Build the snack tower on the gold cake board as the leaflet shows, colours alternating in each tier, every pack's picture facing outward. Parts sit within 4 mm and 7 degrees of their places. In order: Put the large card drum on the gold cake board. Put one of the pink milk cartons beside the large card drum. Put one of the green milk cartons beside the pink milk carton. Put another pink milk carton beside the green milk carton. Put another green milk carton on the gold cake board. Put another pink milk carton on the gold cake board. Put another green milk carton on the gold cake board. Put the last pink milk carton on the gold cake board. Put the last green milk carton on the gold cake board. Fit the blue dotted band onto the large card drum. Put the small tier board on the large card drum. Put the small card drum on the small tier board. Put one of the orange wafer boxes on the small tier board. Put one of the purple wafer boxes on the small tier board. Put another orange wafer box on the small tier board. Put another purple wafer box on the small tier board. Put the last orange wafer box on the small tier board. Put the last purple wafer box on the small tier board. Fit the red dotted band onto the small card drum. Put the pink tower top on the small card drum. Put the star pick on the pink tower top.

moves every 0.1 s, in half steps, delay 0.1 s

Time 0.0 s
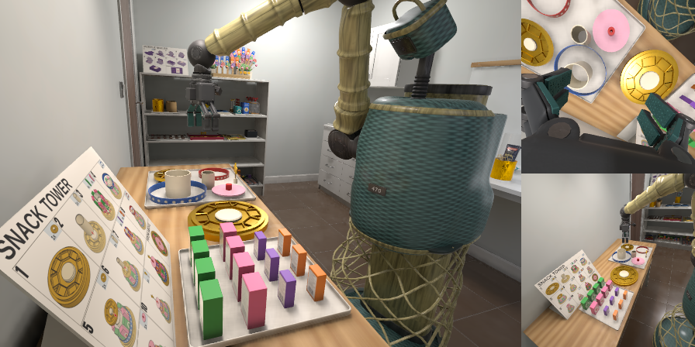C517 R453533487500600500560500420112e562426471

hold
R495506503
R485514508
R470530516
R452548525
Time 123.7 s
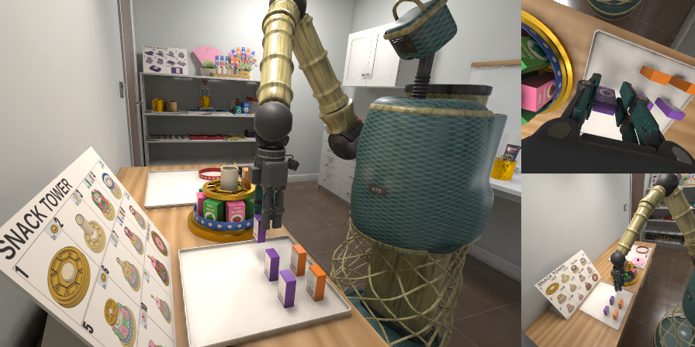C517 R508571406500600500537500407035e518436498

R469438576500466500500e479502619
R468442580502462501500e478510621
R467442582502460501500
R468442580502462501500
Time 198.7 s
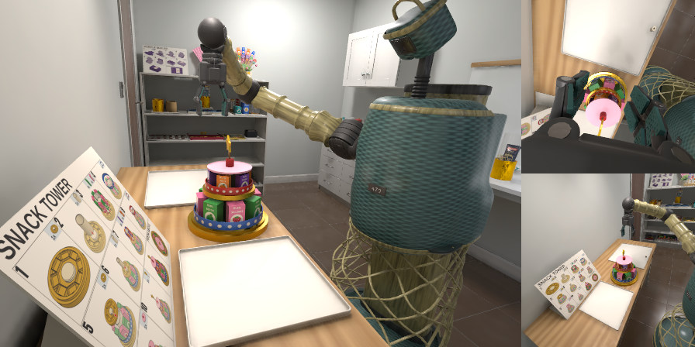C517 R462518483500600500595500532071e487502593

hold
hold
hold
hold
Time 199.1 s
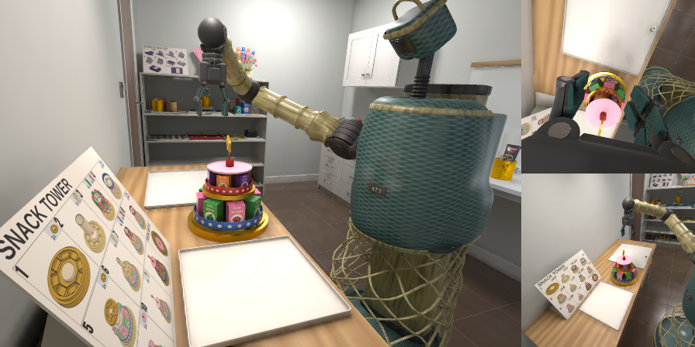C517 R462518483500600500595500532071e487502593

hold
hold
hold
hold
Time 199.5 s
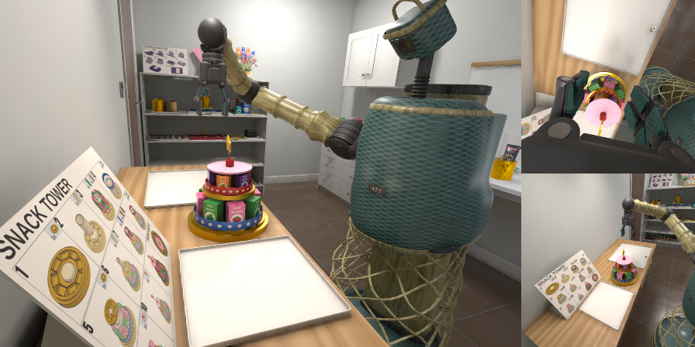C517 R462518483500600500595500532071e487502593

done
